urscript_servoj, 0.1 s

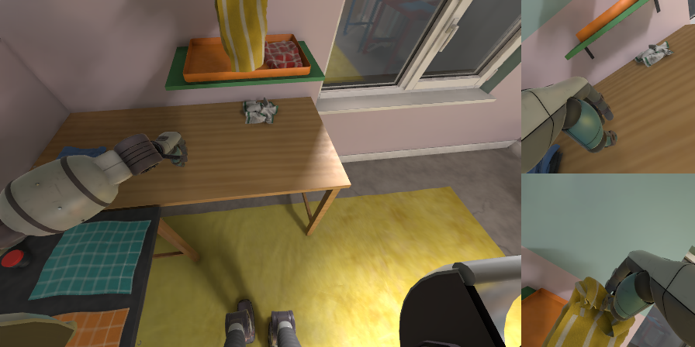R joints 143 27 -124 107 40 -60 104, 797 -16 663, 64 0 -77, 77 0 64, 0, tips 21 52 150, 29 72 154, 6 73 154. L joints 44 59 -54 122 20 -66 64, 621 245 179, 18 0 -98, -98 -1 -18, 24, tips 21 -36 153, 30 -80 155, 5 -80 155. Torso joints 558. Base. Head -6 54. Camera 112 -7 748, 58 -6 -81, -10 -100 0
servoj([2.4948, 0.4679, -2.1649, 1.8665, 0.6957, -1.0445, 1.8222]) # right
rq_move(255) # right
set_thumb([0.021, 0.052, 0.150]) # right
set_index([0.029, 0.072, 0.154]) # right
set_middle([0.006, 0.073, 0.154]) # right
servoj([0.7725, 1.0289, -0.9459, 2.1379, 0.3488, -1.1548, 1.1114]) # left
rq_move(205) # left
set_thumb([0.021, -0.036, 0.153]) # left
set_index([0.030, -0.080, 0.155]) # left
set_middle([0.005, -0.080, 0.155]) # left
set_torso([0.558])
set_base([0.000, 0.000, 0.0000])
set_head([-0.0988, 0.9505])

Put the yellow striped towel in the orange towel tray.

servoj([2.4982, 0.4687, -2.1635, 1.8663, 0.6981, -1.0438, 1.8198]) # right
set_thumb([0.025, 0.073, 0.141]) # right
set_index([0.029, 0.055, 0.147]) # right
set_middle([0.006, 0.065, 0.150]) # right
servoj([0.7705, 1.0365, -0.9431, 2.1501, 0.3480, -1.1579, 1.1160]) # left
rq_move(204) # left
set_base([0.051, -0.007, 0.0030])
set_head([-0.0975, 0.9510])
